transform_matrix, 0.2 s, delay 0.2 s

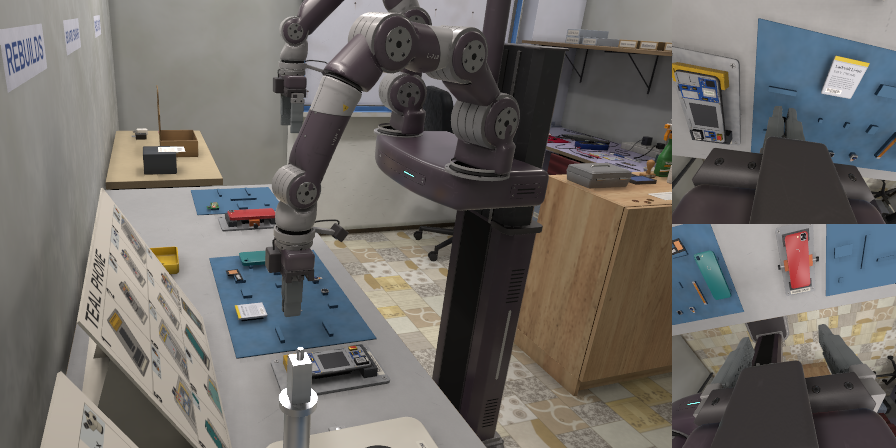R 345 -228 283, 0 0 -100, 0 -100 0, 94. L 468 282 54, 1 0 -100, 0 -100 0, 7. Base. Camera 690 1092 534, -32 -88 -35, -94 32 6
right matrix: 1.000 0.000 -0.002 0.345 0.000 -1.000 0.001 -0.228 -0.002 -0.001 -1.000 0.283; gripper: 0.094
left matrix: 1.000 0.002 0.006 0.468 0.002 -1.000 -0.005 0.282 0.006 0.005 -1.000 0.054; gripper: 0.007
base: 0.000 0.000 0.000

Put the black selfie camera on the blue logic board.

right matrix: 1.000 0.000 -0.001 0.345 0.000 -1.000 0.000 -0.228 -0.001 0.000 -1.000 0.283
left matrix: 1.000 0.002 0.006 0.486 0.002 -1.000 0.001 0.368 0.006 -0.001 -1.000 0.053
